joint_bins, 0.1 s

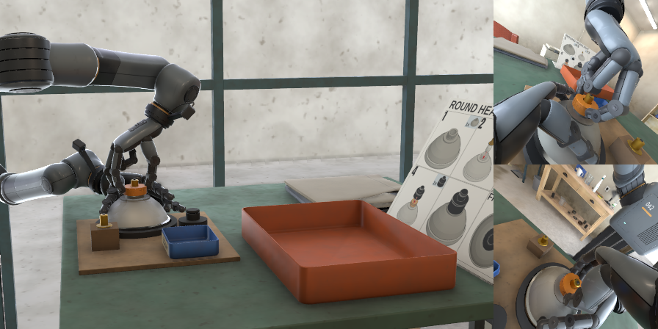R joints 91 40 -82 76 125 -110 -135, 535 -103 100, 0 3 -100, -98 -21 -1, 37, tips 18 18 123, 26 72 125, 6 70 124, -13 42 56. L joints 12 19 -44 110 8 -31 86, 537 -103 51, 11 -91 -40, -99 -8 -9, 96, tips 21 16 121, 31 -120 117, 6 -109 123, -22 -144 97. Torso joints 558. Base. Camera 591 -1480 388, 13 98 -18, 99 -13 -1

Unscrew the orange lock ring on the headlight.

128 128 128 128 128 128 128 63 128 116 130 129 133 130 128 132 130 128 128 128 128 128 128 128 128 128 128 255 128 128 128 128 128 128 128 128 128 128 128 128 128 128 128 128
